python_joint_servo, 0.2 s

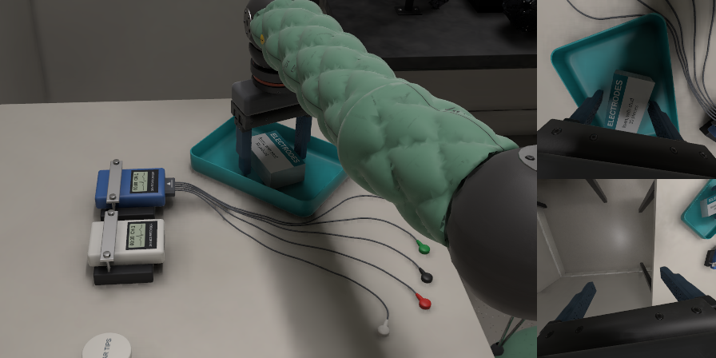R joints 127 64 -112 97 -73 99 -148, 741 -490 260, 0 0 -100, 0 100 0, 110. L joints 98 14 -98 105 96 -82 11, 650 -157 23, 0 0 -100, 98 21 0, 78. Torso joints 485. Camera 890 647 626, -22 -76 -61, -97 25 3
right.servo_j([2.212, 1.116, -1.952, 1.700, -1.283, 1.732, -2.587])
right.gripper.move(0.110)
left.servo_j([1.715, 0.251, -1.719, 1.829, 1.669, -1.424, 0.199])
left.gripper.move(0.078)
torso.move(0.485)

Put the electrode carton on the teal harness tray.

right.servo_j([2.212, 1.117, -1.952, 1.701, -1.283, 1.732, -2.587])
left.servo_j([1.738, 0.252, -1.709, 1.828, 1.694, -1.433, 0.195])
